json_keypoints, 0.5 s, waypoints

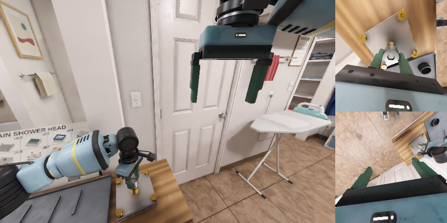R 419 -106 487, 0 0 -100, 0 100 0, 110. L 512 160 98, 0 1 -100, -97 26 0, 41. Base. Camera 180 3 545, 93 3 -36, 3 -100 0
{"right": {"points": [418.5, -106.7, 606.8, 418.7, -171.4, 486.7, 418.6, -41.4, 487.0]}, "left": {"points": [511.7, 159.4, 217.9, 482.3, 168.0, 97.9, 541.2, 152.1, 97.8]}, "base": [0.0, 0.0, 0.000]}

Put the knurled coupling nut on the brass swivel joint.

{"right": {"points": [418.3, -106.7, 606.9, 418.6, -171.4, 486.8, 418.5, -41.4, 487.1]}, "left": {"points": [511.3, 159.4, 205.1, 486.7, 166.7, 85.1, 536.1, 153.4, 85.1]}, "base": [0.0, 0.1, 0.000]}
